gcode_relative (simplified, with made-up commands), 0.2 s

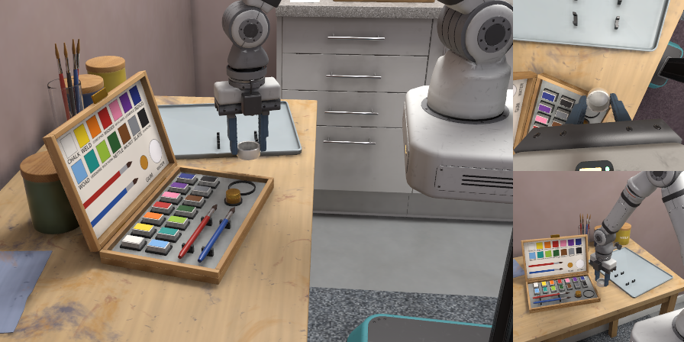R 460 174 72, 0 -1 -100, -92 -40 0, 43. Base. Camera 256 1202 562, 16 -87 -46, -98 -18 -1

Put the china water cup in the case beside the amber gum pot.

G91 G1 X0.1 Y39.0 Z-8.4 A-0.1 B0.0 C-0.2 S37.6
